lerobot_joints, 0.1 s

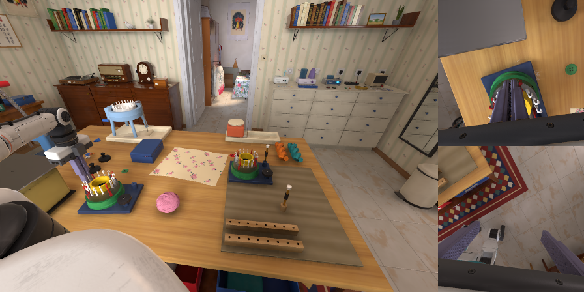R joints 129 46 -101 93 -62 107 -132, 432 -250 384, 0 0 -100, 0 -100 0, 128. L joints 98 110 -102 55 90 -85 70, 120 795 104, 0 0 -100, 82 58 0, 3. Torso joints 381. Base. Head 46 32. Camera 133 64 572, 59 61 -52, 72 -70 0
{"right_j1.pos": 129.4, "right_j2.pos": 46.1, "right_j3.pos": -100.7, "right_j4.pos": 92.7, "right_j5.pos": -61.7, "right_j6.pos": 106.5, "right_j7.pos": -131.8, "right_grip.pos": 100, "left_j1.pos": 98.4, "left_j2.pos": 109.8, "left_j3.pos": -101.9, "left_j4.pos": 54.7, "left_j5.pos": 90.1, "left_j6.pos": -85.2, "left_j7.pos": 70.5, "left_grip.pos": 2, "t1.pos": 380.6, "forward.pos": 0.0, "left.pos": 0.0, "turn_left.pos": 0.0, "pan.pos": 45.7, "tilt.pos": 31.6}

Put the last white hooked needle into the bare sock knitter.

{"right_j1.pos": 129.4, "right_j2.pos": 46.1, "right_j3.pos": -100.7, "right_j4.pos": 92.7, "right_j5.pos": -61.7, "right_j6.pos": 106.5, "right_j7.pos": -131.8, "right_grip.pos": 100, "left_j1.pos": 98.6, "left_j2.pos": 109.9, "left_j3.pos": -103.1, "left_j4.pos": 54.8, "left_j5.pos": 90.6, "left_j6.pos": -84.3, "left_j7.pos": 70.6, "left_grip.pos": 0, "t1.pos": 380.6, "forward.pos": 0.0, "left.pos": 0.0, "turn_left.pos": 0.0, "pan.pos": 45.6, "tilt.pos": 31.7}
